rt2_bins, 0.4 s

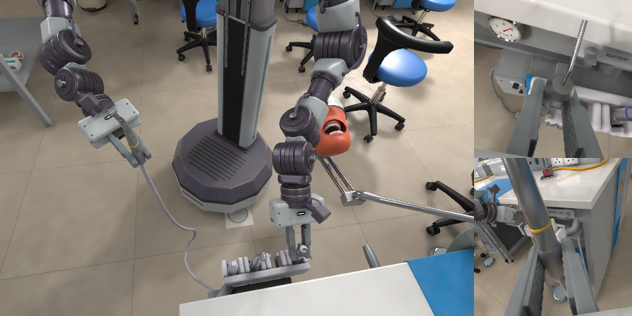R 521 173 906, 17 95 -26, 99 -17 0, 20. L 448 538 763, 53 53 -67, 70 -71 0, 21. Camera 671 483 1364, -49 -29 -82, -58 82 5

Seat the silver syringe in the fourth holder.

0 128 128 128 128 128 128 255 128 129 128 127 127 128 175
